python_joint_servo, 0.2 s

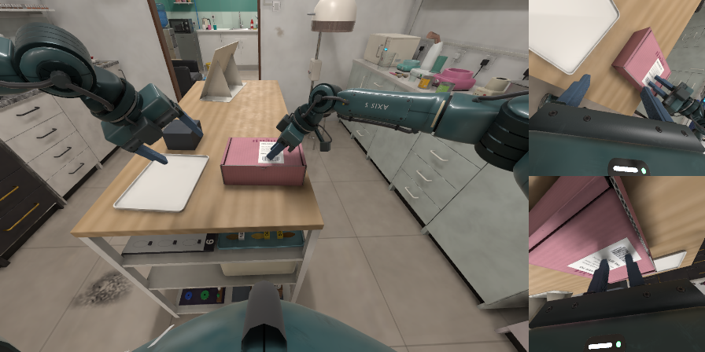R joints 99 27 -102 76 -65 52 -28, 587 -27 934, 20 54 -82, -94 33 -1, 30. L joints 137 57 -122 120 -82 57 -89, 468 185 1034, 48 -27 -84, 38 -80 47, 90. Torso joints 317. Base. Head 0 41. Camera 113 0 1253, 75 0 -66, 0 -100 0
right.servo_j([1.729, 0.464, -1.788, 1.334, -1.127, 0.899, -0.497])
right.gripper.move(0.030)
left.servo_j([2.389, 0.988, -2.129, 2.097, -1.423, 0.990, -1.549])
left.gripper.move(0.090)
torso.move(0.317)
base.move(0.000, 0.000, 0.000)
head.move(-0.001, 0.719)

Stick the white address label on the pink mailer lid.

right.servo_j([1.763, 0.476, -1.767, 1.332, -1.104, 0.951, -0.495])
right.gripper.move(0.043)
left.servo_j([2.389, 0.987, -2.129, 2.098, -1.425, 0.990, -1.546])
head.move(-0.003, 0.719)
